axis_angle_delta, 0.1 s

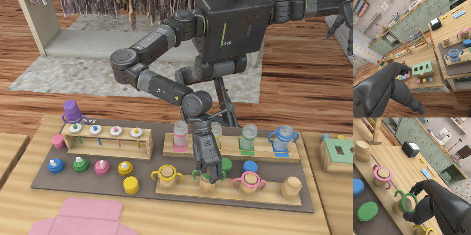R 587 -314 123, 1 0 -100, 100 -2 1, 52, tips 15 14 125, 24 80 125, 6 81 125, -9 40 61, -21 40 55. L 375 244 351, 0 0 -100, -100 0 0, 96, tips 15 12 123, 21 -106 124, 4 -106 125, -13 -107 122, -28 -104 102. Base. Camera 1028 -556 855, -67 20 -71, 30 95 -1

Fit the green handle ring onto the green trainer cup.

right position: -1.1 1.8 4.7; rotation: -0.51 -0.83 0.24 2.1; gripper: 3.8; thumb: 0.1 1.8 -0.3; index: -0.1 -0.9 -0.1; middle: 0.0 -1.0 -0.2; ring: 0.0 0.0 -0.2; little: 0.0 0.1 -0.2
left position: 0.0 0.0 0.0
base: 0.0 0.0 0.0
